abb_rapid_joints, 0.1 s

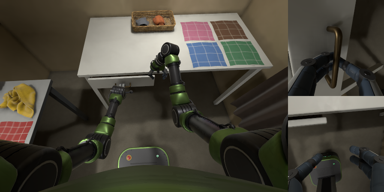R joints -6 27 83 33 -103 105, 621 -129 857, 0 -13 -99, 0 -99 13, 56, tips 0 -37 145, 12 36 146, -12 36 146. L joints -11 9 72 -4 -64 13, 658 138 695, 84 0 -54, -54 0 -84, 0, tips 0 5 143, 12 -2 144, -12 -2 144. Torso joints 588. Base. Head -3 62. Camera 103 -3 1574, 46 -2 -89, -5 -100 0
T_ROB_R: MoveAbsJ [-5.5,26.7,82.9,33.1,-103.3,105.1], vmax, fine, tool0;
T_ROB_R: g_MoveTo 56.3;
T_ROB_R: Set_thumb [0.0,-37.1,145.2];
T_ROB_R: Set_index [11.5,36.3,146.4];
T_ROB_R: Set_middle [-11.5,36.3,146.4];
T_ROB_L: MoveAbsJ [-11.2,9.4,72.0,-3.8,-63.9,12.5], vmax, fine, tool0;
T_ROB_L: g_MoveTo 0.0;
T_ROB_L: Set_thumb [0.0,5.3,142.9];
T_ROB_L: Set_index [11.5,-2.1,144.4];
T_ROB_L: Set_middle [-11.5,-1.8,144.2];
Set_torso [587.5];
Set_base [0.0,0.0,0.0];
Set_head [-3.0,62.0];

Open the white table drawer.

T_ROB_R: MoveAbsJ [-5.5,26.5,83.2,33.1,-103.4,105.1], vmax, fine, tool0;
T_ROB_R: g_MoveTo 57.0;
T_ROB_R: Set_thumb [0.0,-37.4,145.2];
T_ROB_R: Set_index [11.5,36.1,146.4];
T_ROB_R: Set_middle [-11.5,36.2,146.5];
T_ROB_L: MoveAbsJ [-12.3,2.7,80.9,-4.2,-66.0,13.7], vmax, fine, tool0;
T_ROB_L: Set_thumb [0.0,-18.2,128.3];
T_ROB_L: Set_index [11.5,15.8,134.1];
T_ROB_L: Set_middle [-11.5,15.7,133.6];
Set_base [0.1,0.0,0.0];
